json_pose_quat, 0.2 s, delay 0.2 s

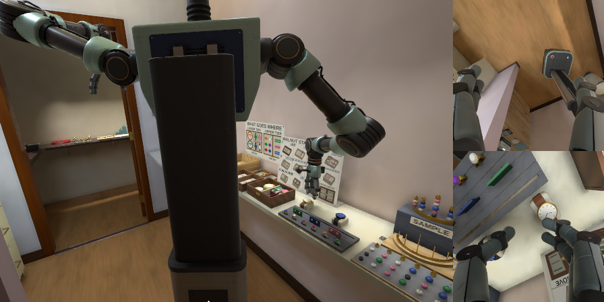R 318 -440 97, -1 1 -100, 100 -1 -1, 38, tips 0 -28 145, 12 27 146, -12 27 146. L 385 488 613, 0 0 -100, 0 -100 0, 126, tips 0 75 145, 12 -74 147, -12 -74 147. Base. Camera -601 -89 569, 96 5 -26, 4 -100 -5
{"right": {"position": [0.318, -0.440, 0.097], "rotation": [0.005, -0.712, -0.703, 0.001], "gripper": 0.038, "thumb": [0.000, -0.028, 0.145], "index": [0.012, 0.027, 0.146], "middle": [-0.012, 0.027, 0.146]}, "left": {"position": [0.385, 0.488, 0.613], "rotation": [0.000, 1.000, 0.000, -0.001], "gripper": 0.126, "thumb": [0.000, 0.075, 0.145], "index": [0.012, -0.074, 0.147], "middle": [-0.012, -0.074, 0.147]}, "base": [0.000, 0.000, 0.000]}

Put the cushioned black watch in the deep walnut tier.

{"right": {"position": [0.277, -0.472, 0.094], "rotation": [0.002, -0.885, -0.465, 0.000]}, "left": {"rotation": [0.000, 1.000, 0.000, 0.000]}}
